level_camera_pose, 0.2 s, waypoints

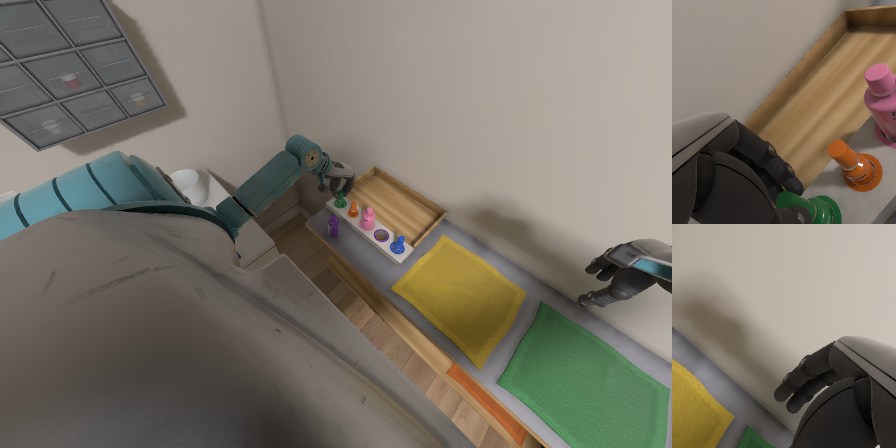R 411 346 128, 0 100 0, 72 0 70, 50, tips 15 14 124, 21 79 125, 4 79 125. L 17 533 498, 0 100 0, -82 0 -58, 10, tips 16 -33 124, 21 -57 125, 4 -58 125. Base. Camera 583, 0 82 58, 100 0 0
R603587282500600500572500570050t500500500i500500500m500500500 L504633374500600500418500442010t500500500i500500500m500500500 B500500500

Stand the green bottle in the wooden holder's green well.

L504633374500600500418500442000t500497499i500502499m500502500
